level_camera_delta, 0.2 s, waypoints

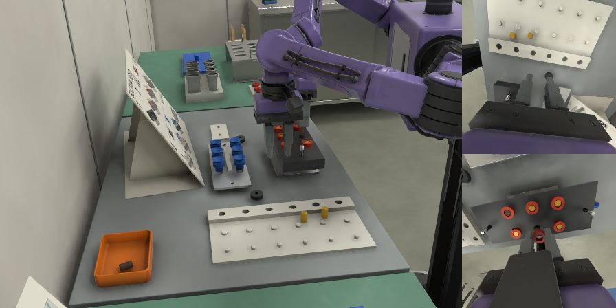R 155 475 1136, -1 100 0, -10 0 99, 25. L 78 452 923, 0 100 0, -100 0 -10, 28. Base. Camera 595, -2 44 90, 100 5 0

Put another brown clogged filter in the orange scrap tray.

R492481537500500500494 L523505562500500500500 B500500500
